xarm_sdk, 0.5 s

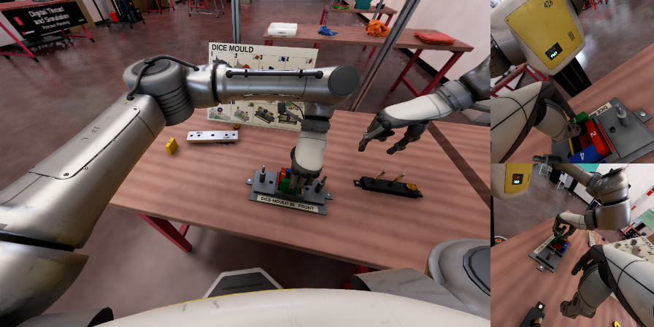R 407 -399 152, 0 0 -100, 30 95 0, 37, tips 13 14 134, 16 87 135, 7 47 80, -11 43 71. L 372 -169 80, -1 3 -100, 95 -31 -2, 2, tips 16 -37 135, 17 -62 136, 7 -48 70, -11 -46 61. Base. Camera 131 -12 466, 64 -6 -77, -10 -99 0
right.set_servo_cartesian([406.8, -398.9, 151.8, 179.8, -0.2, 162.6])
right.set_gripper_position(303)
right.move_thumb(12.6, 13.7, 133.7)
right.move_index(16.3, 87.1, 135.2)
right.move_middle(6.7, 46.6, 80.2)
right.move_ring(-10.7, 43.2, 71.5)
left.set_servo_cartesian([371.9, -168.6, 80.4, -178.7, -1.6, 72.1])
left.set_gripper_position(19)
left.move_thumb(16.2, -36.6, 134.7)
left.move_index(17.0, -62.3, 135.8)
left.move_middle(7.3, -47.8, 69.6)
left.move_ring(-10.7, -45.8, 61.4)
base.move(0.0, 0.0, 0.0)

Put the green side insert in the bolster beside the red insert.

right.set_servo_cartesian([406.8, -398.8, 151.7, 179.8, -0.2, 162.6])
right.set_gripper_position(304)
right.move_thumb(12.4, 13.9, 133.7)
right.move_index(16.3, 86.9, 135.2)
right.move_middle(6.7, 46.6, 79.5)
right.move_ring(-10.7, 43.2, 71.1)
left.set_servo_cartesian([373.4, -166.8, 64.3, -178.7, -1.6, 72.2])
left.set_gripper_position(0)
left.move_thumb(16.2, -45.3, 132.6)
left.move_index(18.0, -53.7, 132.9)
left.move_middle(7.2, -47.7, 69.4)
left.move_ring(-10.6, -45.9, 61.3)
